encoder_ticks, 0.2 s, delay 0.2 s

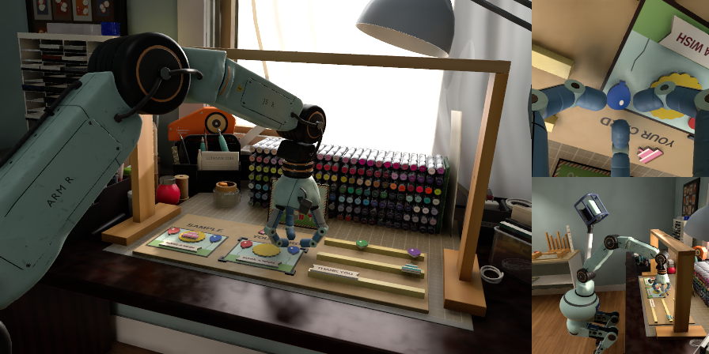R joints 24 27 72 6 68 -112, 546 -227 26, 0 0 -100, 8 100 0, 28, tips 0 -23 131, 19 11 130, -18 11 130. Torso joints 23. Base. Camera -275 -432 408, 91 30 -28, 32 -95 4
2325,2351,2867,2119,2827,778,28,0,-23,131,19,11,130,-18,11,130,23,0,0,2048

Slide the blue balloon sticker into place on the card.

2326,2356,2878,2119,2811,776,33,0,-25,132,22,12,132,-21,12,132,23,0,0,2048
